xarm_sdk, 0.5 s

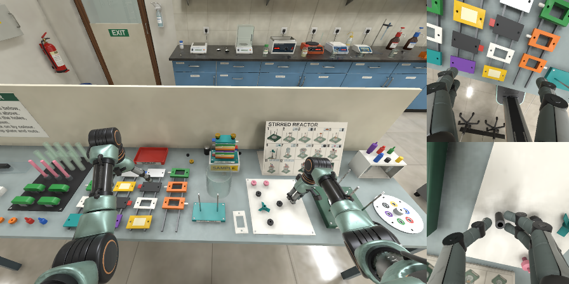R 477 -496 33, -1 6 -100, -20 98 6, 19, tips 0 -19 146, 12 18 147, -12 18 147. L 603 217 203, 0 0 -100, 0 -100 0, 126, tips 0 75 145, 12 -74 147, -12 -74 147. Base. Head -12 42. Camera 136 -19 795, 72 -16 -67, -21 -98 0
right.set_servo_cartesian([477.2, -495.8, 32.6, 176.8, 0.3, -168.5])
right.set_gripper_position(131)
right.move_thumb(0.0, -18.8, 145.8)
right.move_index(11.5, 17.9, 146.9)
right.move_middle(-11.5, 17.7, 146.9)
left.set_servo_cartesian([602.8, 217.4, 202.9, 179.9, -0.2, 0.0])
left.set_gripper_position(850)
left.move_thumb(0.0, 75.1, 145.4)
left.move_index(11.5, -74.1, 146.5)
left.move_middle(-11.5, -74.1, 146.5)
base.move(0.0, 0.0, 0.0)
head.move(-12.4, 42.2)

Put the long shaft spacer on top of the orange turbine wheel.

right.set_servo_cartesian([477.4, -495.9, 32.7, 176.8, 0.2, -168.5])
right.set_gripper_position(6)
right.move_thumb(0.0, -10.1, 143.8)
right.move_index(11.5, 10.1, 145.5)
right.move_middle(-11.5, 9.9, 145.5)
left.set_servo_cartesian([602.8, 217.4, 202.8, 179.9, -0.2, 0.0])
base.move(0.0, 0.1, 0.0)
